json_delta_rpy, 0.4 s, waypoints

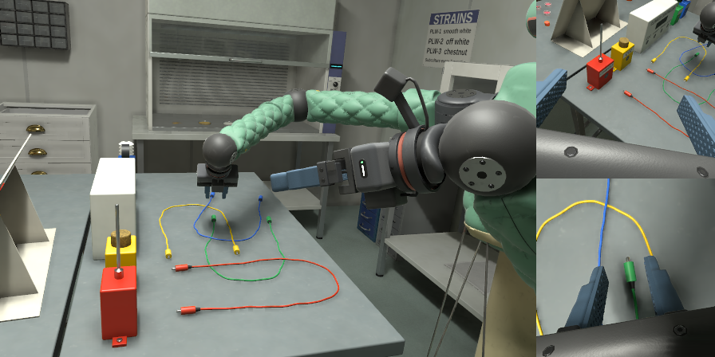R 611 -648 93, -29 -55 -78, -89 46 0, 37. L 862 25 362, 20 -91 -37, -98 -19 -7, 110. Camera 1222 411 512, -58 -77 -28, -81 58 7

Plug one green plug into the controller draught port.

{"right": {"position": {"x": 1.1, "y": -0.6, "z": -29.6}, "rotation": {"roll": -0.1, "pitch": 0.0, "yaw": -0.1}}, "left": {"position": {"x": -1.0, "y": -0.4, "z": 0.2}, "rotation": {"roll": -0.1, "pitch": -0.1, "yaw": 0.0}}}
